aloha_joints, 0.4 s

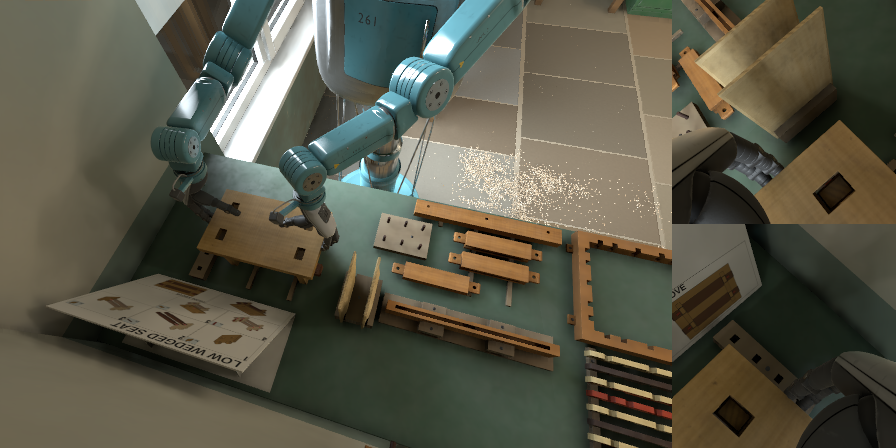R joints 48 23 -28 64 32 -95 98, 562 -274 175, 3 56 -83, 11 -82 -56, 96, tips 15 -12 123, 21 105 124, 4 106 125. L joints 59 -22 -32 32 10 -89 131, 546 -57 174, 12 -54 -84, 3 -84 54, 96, tips 15 12 123, 21 -105 124, 4 -107 125. Torso joints 450. Base. Camera 798 152 860, -40 -19 -90, -34 94 -5
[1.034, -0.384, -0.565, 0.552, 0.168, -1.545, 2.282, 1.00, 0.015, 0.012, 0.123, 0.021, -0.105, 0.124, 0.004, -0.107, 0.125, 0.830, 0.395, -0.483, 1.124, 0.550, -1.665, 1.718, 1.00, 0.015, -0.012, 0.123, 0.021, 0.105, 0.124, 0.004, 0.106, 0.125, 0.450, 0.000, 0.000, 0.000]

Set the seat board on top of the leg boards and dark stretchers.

[1.039, -0.400, -0.558, 0.504, 0.177, -1.487, 2.277, 0.91, 0.015, 0.012, 0.124, 0.020, -0.090, 0.128, 0.004, -0.096, 0.126, 0.820, 0.379, -0.481, 1.102, 0.560, -1.632, 1.708, 0.92, 0.015, -0.012, 0.123, 0.020, 0.090, 0.127, 0.004, 0.096, 0.126, 0.450, 0.000, 0.000, 0.000]
